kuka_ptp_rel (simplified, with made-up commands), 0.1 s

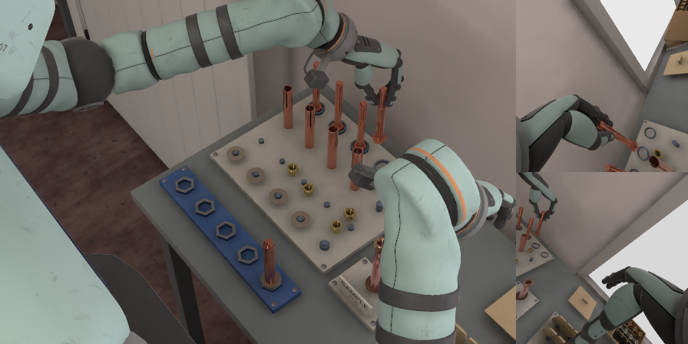R joints 31 13 -18 121 62 -142 86, 449 -131 269, 0 0 -100, 100 0 0, 81, tips 13 -10 103, 18 89 104, 3 90 105. L joints 40 27 -25 79 59 -69 24, 594 144 176, 8 -11 -99, -90 42 -12, 1, tips 13 -31 104, 21 -47 106, 5 -42 104. Torso joints 377. Base. Camera 2 -404 998, 35 52 -78, 80 -61 -4

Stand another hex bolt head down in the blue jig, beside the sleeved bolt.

L: PTP_REL {A1 -1.25, A2 1.90, A3 0.43, A4 5.93, A5 2.22, A6 -3.90, A7 3.21}
L: GRIP(0.0)
L: SET_thumb({thumb_x 1.0, thumb_y -0.4, thumb_z 0.5})
